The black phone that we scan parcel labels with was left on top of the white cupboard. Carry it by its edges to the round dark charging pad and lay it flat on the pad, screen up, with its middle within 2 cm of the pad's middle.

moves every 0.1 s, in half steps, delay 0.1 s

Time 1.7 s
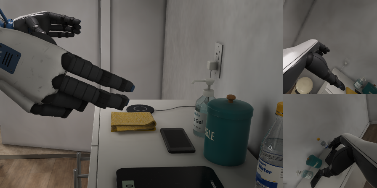C516 R483538397566541564564514425104t522503677i534626678m509630678r486557593l469556585e351568315 L425535564586525455450531419136t521515675i530352677m506351678r482350673l460353646e255564543

R518538598458464514500t500502500m500497500e610472502 L498498501
R527540596458464514500t500502500e616474517
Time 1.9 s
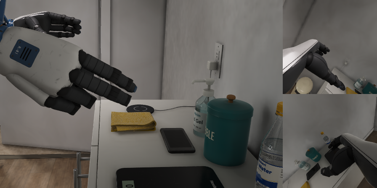C516 R483541404559550564570508429099t522505677i534626678m509626678r486557593l469556585e361566314 L425535564586525455449531419136t521515675i530352677m506351678r482350673l460353646e255564543

R536540593460464513500e618476530
R543540591460464513500t500498500i500501500
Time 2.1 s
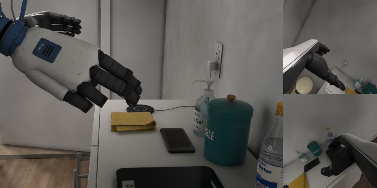C516 R486547417546565561580500440097t522507677i533625678m509625678r486557593l469556585e373563316 L425535565586525455449531419136t521515675i530352677m506351678r482350673l460353646e255564544

R548542588459464512500t500503500i500498500m500497500r500500499l501500499
R553542587459464512500t500500499i500500499m500499500r500500501l501500500
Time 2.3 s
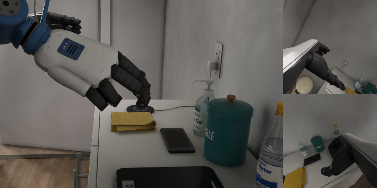C516 R489551424538572557585497447097t522507677i533625678m509625678r486557593l469556585e385561320 L425535565586525455449531419136t521515675i530352677m506351678r482350673l460353646e255564544

R558544585459464512500t500499500i500500499r500500501
R561544581460466513500t500506500i500497500m500497500r500500499l500500498
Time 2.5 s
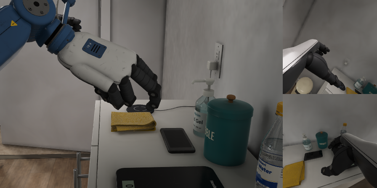C516 R496558434526584547592493462095t522508677i533624678m509624678r486557593l470556585e396559326 L425535565586525456450531419136t521515675i530352677m506351678r482350673l460353646e255564543

R564546578460466513500t500501500i500500501m500501500r500499500l500499500e602460575
R567548575461466511500l500499500e597456578
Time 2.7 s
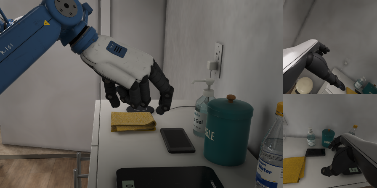C516 R501564442516591537596493475092t522510677i533623678m509622678r486557593l470556584e407556334 L425535565586525456450531419136t521515675i530352677m506351678r482350673l460353646e255564543

R571548570462468509500i500502500r500500501l500500501
R570548563464468510500
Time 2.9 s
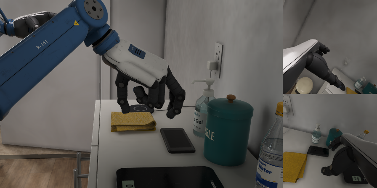C516 R508569449509597524599494488094t522509677i534624678m509624678r486556594l470555584e417551342 L425535565586525456450531419136t521515675i530352677m506351678r482350673l460353646e255564543

R565542553466472508500
R556538542471476506500
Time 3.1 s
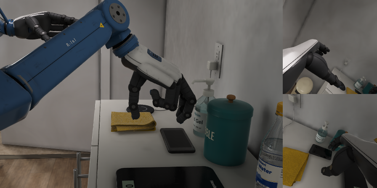C516 R515575455502599511600498500095t521508677i533624678m509625678r486557594l469555585e425547351 L425535565586525456450531419136t521515675i530352677m506351678r482350673l460353646e255564543

R538524526483484501500l501500500
R515508511492492498500
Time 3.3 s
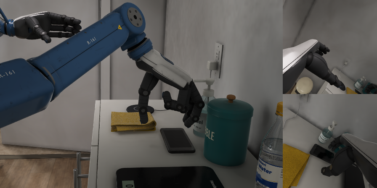C516 R519578458499600503600501506095t521508677i533625678m509625678r486557594l469555585e431543359 L425535565586525456450531419136t521515675i530352677m506351678r482350673l460353646e255564543

R502498499
hold
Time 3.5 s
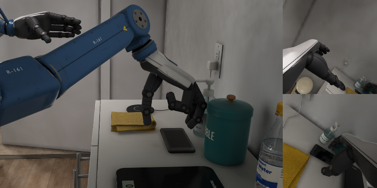C516 R521580459499600499600501510095t521508677i533625678m509625678r486557594l470555585e433542361 L425535565586525455449531419136t521515675i530352677m506351678r482350673l460353646e255563544

R499498498502502499500 L499498498
hold
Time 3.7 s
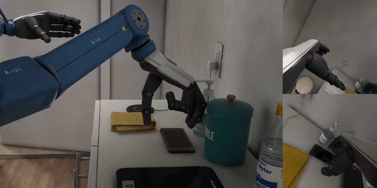C516 R521579459500600499600500510095t521508677i533625678m509625678r486557594l470555585e433542361 L425535565586525455449531419136t521515675i530352677m506351678r482350673l460353646e255563544

R502500501t500502500i500498500m500498500
R510512501t500503500i500499500m500499500
